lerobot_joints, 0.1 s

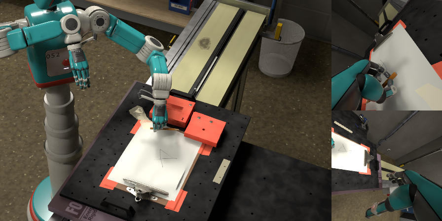R joints 125 17 -85 105 -95 95 -92, 321 21 321, 0 0 -100, 100 0 0, 63, tips 10 -8 81, 14 69 82, 3 70 83, -8 70 80, -19 69 68. L joints 27 53 -19 96 63 -62 -6, 386 238 82, 1 -5 -100, -93 38 -3, 0, tips 11 -22 72, 12 -35 73, 4 -29 42, -6 -27 38, -14 -27 34. Torso joints 386. Camera 1568 -301 1414, -65 32 -69, 39 92 5
{"right_j1.pos": 125.1, "right_j2.pos": 17.0, "right_j3.pos": -84.7, "right_j4.pos": 105.3, "right_j5.pos": -94.7, "right_j6.pos": 94.9, "right_j7.pos": -92.3, "right_grip.pos": 100, "right_thumb_x.pos": 9.8, "right_thumb_y.pos": -7.6, "right_thumb_z.pos": 81.3, "right_index_x.pos": 13.9, "right_index_y.pos": 69.4, "right_index_z.pos": 82.1, "right_middle_x.pos": 2.6, "right_middle_y.pos": 69.8, "right_middle_z.pos": 82.7, "right_ring_x.pos": -8.3, "right_ring_y.pos": 70.1, "right_ring_z.pos": 80.3, "right_little_x.pos": -18.6, "right_little_y.pos": 68.6, "right_little_z.pos": 67.6, "left_j1.pos": 27.1, "left_j2.pos": 52.8, "left_j3.pos": -19.4, "left_j4.pos": 95.6, "left_j5.pos": 62.8, "left_j6.pos": -61.9, "left_j7.pos": -5.9, "left_grip.pos": 0, "left_thumb_x.pos": 11.1, "left_thumb_y.pos": -22.2, "left_thumb_z.pos": 71.8, "left_index_x.pos": 12.3, "left_index_y.pos": -34.9, "left_index_z.pos": 73.1, "left_middle_x.pos": 4.5, "left_middle_y.pos": -28.8, "left_middle_z.pos": 41.5, "left_ring_x.pos": -6.4, "left_ring_y.pos": -27.3, "left_ring_z.pos": 37.9, "left_little_x.pos": -14.1, "left_little_y.pos": -27.1, "left_little_z.pos": 33.9, "t1.pos": 386.0}

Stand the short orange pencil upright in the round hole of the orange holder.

{"right_j1.pos": 125.1, "right_j2.pos": 17.0, "right_j3.pos": -84.7, "right_j4.pos": 105.3, "right_j5.pos": -94.7, "right_j6.pos": 94.9, "right_j7.pos": -92.2, "right_grip.pos": 100, "right_thumb_x.pos": 9.8, "right_thumb_y.pos": -7.6, "right_thumb_z.pos": 81.3, "right_index_x.pos": 13.9, "right_index_y.pos": 69.4, "right_index_z.pos": 82.1, "right_middle_x.pos": 2.6, "right_middle_y.pos": 69.8, "right_middle_z.pos": 82.7, "right_ring_x.pos": -8.3, "right_ring_y.pos": 70.0, "right_ring_z.pos": 80.3, "right_little_x.pos": -18.6, "right_little_y.pos": 68.6, "right_little_z.pos": 67.6, "left_j1.pos": 24.2, "left_j2.pos": 53.8, "left_j3.pos": -14.9, "left_j4.pos": 94.5, "left_j5.pos": 67.7, "left_j6.pos": -58.8, "left_j7.pos": -5.0, "left_grip.pos": 1, "left_thumb_x.pos": 12.1, "left_thumb_y.pos": -28.6, "left_thumb_z.pos": 68.4, "left_index_x.pos": 14.0, "left_index_y.pos": -28.1, "left_index_z.pos": 68.9, "left_middle_x.pos": 4.5, "left_middle_y.pos": -28.8, "left_middle_z.pos": 41.5, "left_ring_x.pos": -6.6, "left_ring_y.pos": -26.5, "left_ring_z.pos": 38.2, "left_little_x.pos": -13.7, "left_little_y.pos": -26.6, "left_little_z.pos": 34.3, "t1.pos": 386.0}
